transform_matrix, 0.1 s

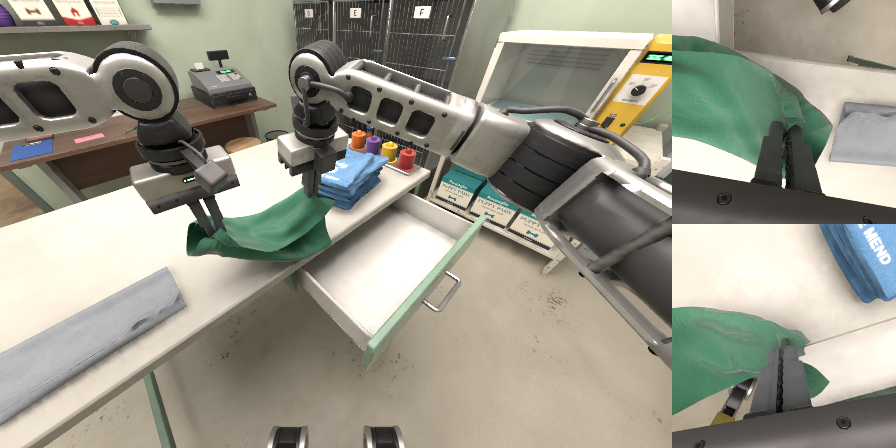R 504 50 983, 17 14 -98, 61 -79 -1, 2. L 392 201 984, 2 2 -100, -60 80 0, 5. Base. Head 0 43. Camera 123 0 1242, 73 0 -68, 0 -100 0
right matrix: 0.776 0.608 0.169 0.504 0.592 -0.794 0.138 0.050 0.218 -0.007 -0.976 0.983; gripper: 0.002
left matrix: -0.798 -0.603 0.021 0.392 -0.602 0.798 0.018 0.201 -0.028 0.002 -1.000 0.984; gripper: 0.005
base: 0.000 0.000 0.000
head: -0.001 0.749

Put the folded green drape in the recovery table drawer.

right matrix: 0.766 0.621 0.167 0.502 0.604 -0.784 0.140 0.048 0.218 -0.007 -0.976 0.971; gripper: 0.000
left matrix: -0.784 -0.621 0.021 0.387 -0.620 0.784 0.018 0.196 -0.028 0.002 -1.000 0.972; gripper: 0.003
head: 0.000 0.747
